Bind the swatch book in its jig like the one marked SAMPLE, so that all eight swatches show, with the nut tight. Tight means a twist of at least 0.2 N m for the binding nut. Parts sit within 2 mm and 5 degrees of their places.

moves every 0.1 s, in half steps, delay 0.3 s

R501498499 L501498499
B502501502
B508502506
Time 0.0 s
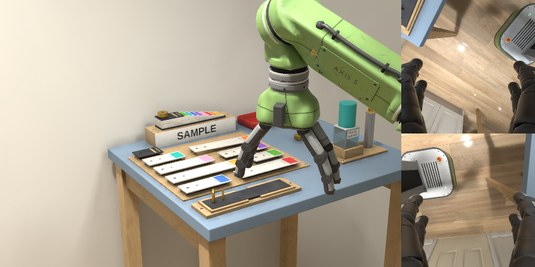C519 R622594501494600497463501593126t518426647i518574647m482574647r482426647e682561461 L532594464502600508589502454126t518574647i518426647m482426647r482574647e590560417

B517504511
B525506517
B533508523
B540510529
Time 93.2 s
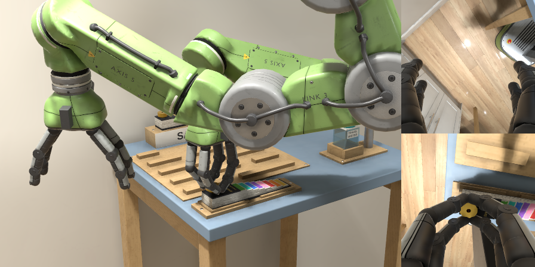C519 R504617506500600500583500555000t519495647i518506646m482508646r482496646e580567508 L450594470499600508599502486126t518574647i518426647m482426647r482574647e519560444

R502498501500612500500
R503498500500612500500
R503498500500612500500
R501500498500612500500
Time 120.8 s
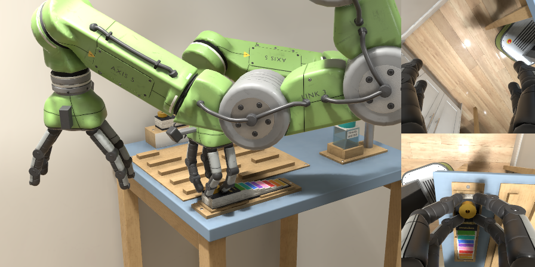C519 R504618506500600500447500585014t519485647i518515647m482515647r482485647e581561509 L450594469499600508599502486126t518574647i518426647m482426647r482574647e519560444

R504500501500544500500t500505500i500494500m500494500r500501500
R503500500500572500500t500505500i500494500m500499500
R503498500500594500500t500501500i500497499m500497499r500503499
R503498500500604500500t500505497i500492496m500491496r500510496
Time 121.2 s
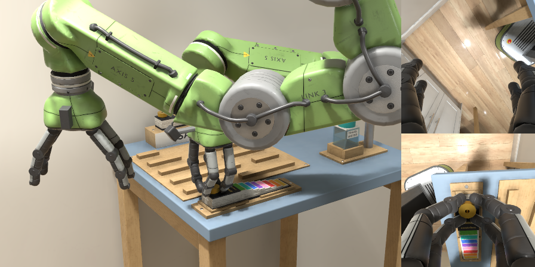C519 R504618506500600500454500589004t519490647i518510647m482510647r482489647e581561509 L450594469499600508599502486126t518574647i518426647m482426647r482574647e519560444

R501500498500608500500t500506497i500491495m500487495r500512496
R501502498500608500500t500507497i500491496m500484494r500513496
R501502496500608500500r500511496
R498502496500610500500
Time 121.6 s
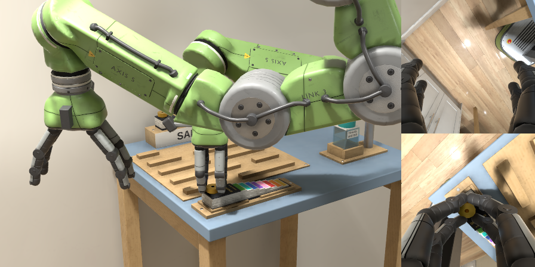C519 R504617507500600500524500597000t519493646i518505646m482514649r482491647e581564509 L450594470499600508599502486126t518574647i518426647m482426647r482574647e519560444

R498500499500608500500t499507497i500490496m500490496r500506497
R500500500500608500500t499508496i500489494m500488494r500507496
R502498501500608500500i500487494m500486493r500509495
R502500501500608500500t500509496i500486493m500485493r500510495
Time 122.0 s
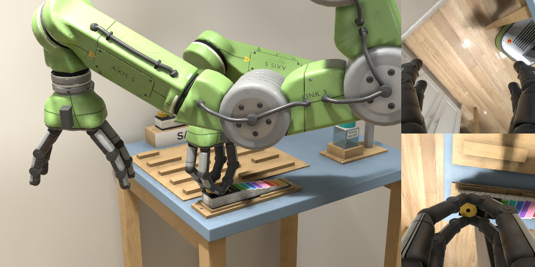C519 R504618506500600500586500551000t519494646i518506646m482506647r482498645e580568508 L450594469499600508599502486126t518574647i518426647m482426647r482574647e519560444

R500498500500608500500t500510496i500485493m500483492r500512494
R503498500500608500500t500511495i500484492m500482491r500514493
R502498501500608500500
R500500500500608500500
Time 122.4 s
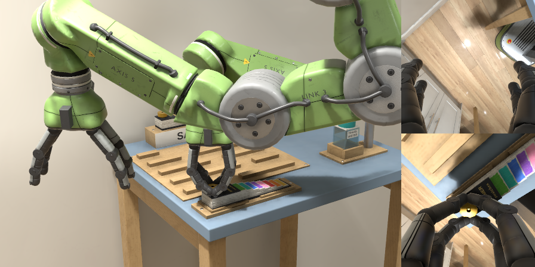C519 R504618506500600500599500485000t519494646i518505646m482507647r482497645e579571508 L450594470499600508599502486126t518574647i518426647m482426647r482574647e519560444

R500500500501608498500
R503498500501608498500
R501498498500608500500
R500500500500608500500
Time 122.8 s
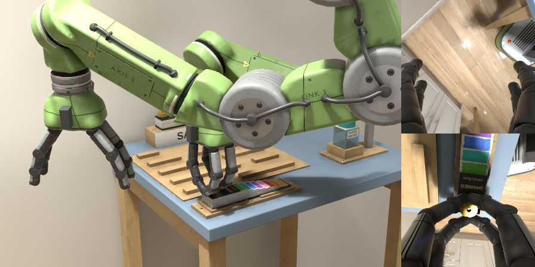C519 R504618506500600500559500420000t519494646i518505646m482507647r482497645e579575509 L450594470499600508599502486126t518574647i518426647m482426647r482574647e519560444

R500498500500608500500
R503498500500608500500
R500498500500608500500
R500498500500608500500i500484492
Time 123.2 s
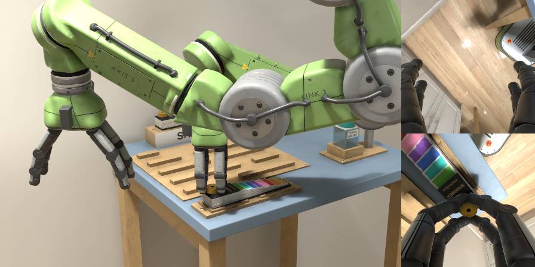C519 R504618506500600500485500401000t519494646i518505646m482507647r482497645e578578508 L450594470499600508599502486126t518574647i518426647m482426647r482574647e519560444

R500498500500608500500
R500498500500608500500
R502498501500600500500
R502498501500564500500
